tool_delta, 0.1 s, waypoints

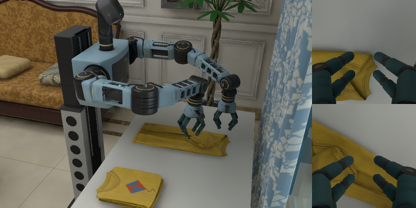R 152 759 1159, -9 99 -5, -95 -10 -31, 33, tips 19 -25 131, 19 24 131, -19 24 131, -19 -25 131. L 328 797 1270, 0 100 0, 97 0 -24, 32, tips 18 24 131, 19 -24 131, -19 -24 131, -19 25 131. Base. Camera 1623, 0 47 88, 100 0 0

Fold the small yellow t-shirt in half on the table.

R526473506502498517501t501499500i500499500m500500500r500500500 L500499500500500500499t500500500i500500500m500500500r500500500 B500501500
